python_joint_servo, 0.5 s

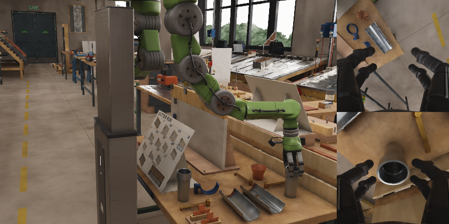R joints 9 10 22 56 148 95 84, 564 -284 122, 14 -8 -99, 51 86 0, 70, tips 18 -43 147, 18 43 147, -18 43 147, -18 -43 146. L joints 97 -18 75 61 104 165 -27, 31 588 346, -1 0 -100, -82 57 0, 66, tips 19 41 146, 18 -41 146, -18 -40 147, -18 41 147. Torso joints 821. Base. Camera -412 -1243 647, 38 90 -22, 92 -39 2
right.servo_j([0.151, 0.182, 0.379, 0.970, 2.587, 1.657, 1.459])
right.gripper.move(0.070)
right.move_thumb(0.018, -0.043, 0.147)
right.move_index(0.018, 0.043, 0.147)
right.move_middle(-0.018, 0.043, 0.147)
right.move_ring(-0.018, -0.043, 0.146)
left.servo_j([1.696, -0.319, 1.310, 1.072, 1.824, 2.880, -0.479])
left.gripper.move(0.066)
left.move_thumb(0.019, 0.041, 0.146)
left.move_index(0.018, -0.041, 0.146)
left.move_middle(-0.018, -0.040, 0.147)
left.move_ring(-0.018, 0.041, 0.147)
torso.move(0.821)
base.move(0.000, 0.000, 0.000)

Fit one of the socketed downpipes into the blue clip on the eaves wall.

right.gripper.move(0.045)
right.move_thumb(0.018, -0.031, 0.147)
right.move_index(0.018, 0.031, 0.147)
right.move_middle(-0.018, 0.031, 0.147)
right.move_ring(-0.018, -0.031, 0.146)
left.gripper.move(0.065)
